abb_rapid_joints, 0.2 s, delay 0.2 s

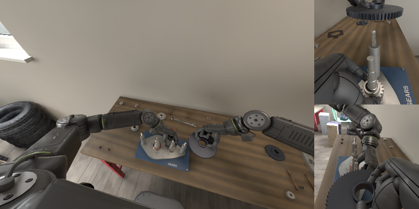R joints 81 63 -97 117 120 -48 -16, 374 -122 979, -47 24 -85, 47 88 0, 20, tips 13 17 93, 14 60 93, 5 38 53, -8 35 47, -18 35 43. L joints 51 39 -78 103 97 -49 -7, 377 2 875, -51 -26 -82, -45 89 0, 18, tips 13 -18 104, 13 -59 105, 6 -38 53, -9 -36 47, -18 -35 43. Torso joints 757. Base. Camera 133 18 1428, 67 16 -72, 23 -97 0
T_ROB_R: MoveAbsJ [80.9,63.3,-96.9,117.2,120.3,-48.1,-15.9], vmax, fine, tool0;
T_ROB_R: g_MoveTo 19.8;
T_ROB_R: Set_thumb [12.8,16.6,92.6];
T_ROB_R: Set_index [13.6,60.2,92.8];
T_ROB_R: Set_middle [5.2,37.7,53.0];
T_ROB_R: Set_ring [-8.0,35.1,47.1];
T_ROB_R: Set_little [-18.5,35.2,42.5];
T_ROB_L: MoveAbsJ [51.0,39.1,-77.6,102.5,97.1,-48.7,-6.5], vmax, fine, tool0;
T_ROB_L: g_MoveTo 17.5;
T_ROB_L: Set_thumb [13.1,-18.3,104.3];
T_ROB_L: Set_index [12.8,-59.1,105.1];
T_ROB_L: Set_middle [5.7,-37.8,52.8];
T_ROB_L: Set_ring [-8.5,-36.2,47.0];
T_ROB_L: Set_little [-18.3,-35.4,43.1];
Set_torso [756.8];
Set_base [0.0,0.0,0.0];

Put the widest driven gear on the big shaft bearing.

T_ROB_R: MoveAbsJ [81.1,63.4,-96.8,117.3,120.4,-48.3,-15.8], vmax, fine, tool0;
T_ROB_R: g_MoveTo 4.6;
T_ROB_R: Set_thumb [17.5,44.7,77.3];
T_ROB_R: Set_index [19.8,33.8,75.2];
T_ROB_R: Set_ring [-8.2,34.3,47.9];
T_ROB_R: Set_little [-18.2,35.3,42.4];
T_ROB_L: MoveAbsJ [50.5,38.7,-79.1,100.9,97.5,-47.1,-8.5], vmax, fine, tool0;
T_ROB_L: g_MoveTo 3.0;
T_ROB_L: Set_thumb [14.0,-33.3,100.5];
T_ROB_L: Set_index [14.8,-44.3,101.1];
T_ROB_L: Set_middle [5.7,-37.9,53.4];
T_ROB_L: Set_ring [-8.8,-36.0,46.9];
T_ROB_L: Set_little [-17.9,-35.0,43.6];
